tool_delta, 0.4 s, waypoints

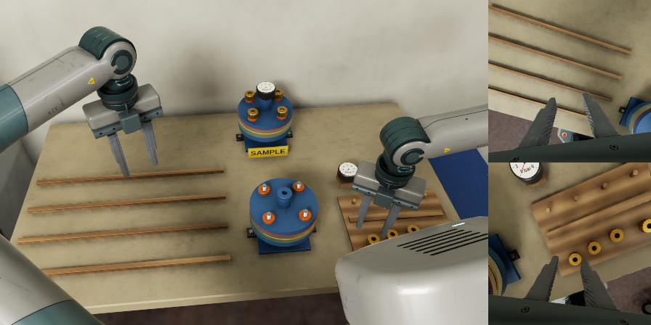R 278 772 534, 0 100 0, 90 0 -43, 42. L -221 626 590, 0 100 0, 86 0 51, 50. Camera 1688, -1 73 69, 100 1 0

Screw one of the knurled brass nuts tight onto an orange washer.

R500513518500500502500 L500500500500500500501
